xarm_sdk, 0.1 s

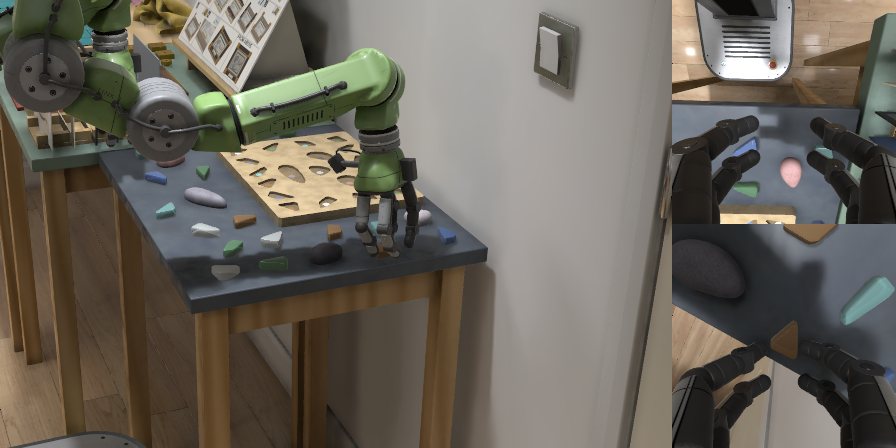R 519 -286 27, 10 -14 -99, 80 60 0, 27, tips 18 -22 146, 18 21 146, -18 21 146, -18 -21 147. L 216 186 79, 1 0 -100, 0 100 0, 47, tips 18 32 147, 18 -31 147, -18 -31 147, -18 31 147. Base. Camera -178 -1640 757, 37 83 -42, 92 -40 2
right.set_servo_cartesian([518.9, -285.8, 26.7, -179.9, 9.8, 126.9])
right.set_gripper_position(185)
right.move_thumb(18.4, -22.2, 146.5)
right.move_index(18.4, 21.3, 146.5)
right.move_middle(-18.4, 21.3, 146.5)
right.move_ring(-18.4, -21.2, 146.5)
left.set_servo_cartesian([216.5, 186.0, 79.4, 179.9, 0.8, 179.9])
left.set_gripper_position(316)
left.move_thumb(18.4, 31.6, 147.0)
left.move_index(18.4, -31.3, 146.6)
left.move_middle(-18.4, -31.3, 146.6)
left.move_ring(-18.4, 31.2, 146.6)
base.move(0.0, 0.0, 0.0)

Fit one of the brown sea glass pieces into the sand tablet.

right.set_servo_cartesian([518.7, -285.0, 20.0, -180.0, 9.9, 126.9])
right.set_gripper_position(163)
right.move_thumb(18.4, -20.5, 146.5)
right.move_index(18.4, 17.1, 145.5)
right.move_middle(-18.4, 17.0, 145.5)
right.move_ring(-18.4, -17.0, 145.5)
left.set_servo_cartesian([216.5, 185.9, 79.4, 180.0, 0.7, 179.9])
left.set_gripper_position(317)
left.move_index(18.4, -31.6, 146.6)
left.move_middle(-18.4, -31.6, 146.6)
left.move_ring(-18.4, 31.5, 146.6)
base.move(-0.1, 0.0, 0.0)
